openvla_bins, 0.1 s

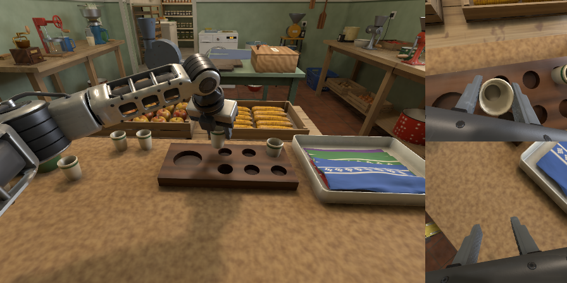R 343 103 266, -36 64 68, 54 -46 71, 46. L 18 -25 567, 19 48 85, 92 22 -33, 44. Base. Head 15 33. Camera 1165, 0 -84 -54

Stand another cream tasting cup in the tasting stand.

128 128 128 128 128 128 107 143 127 129 130 132 131 93 128 128 128 128 128
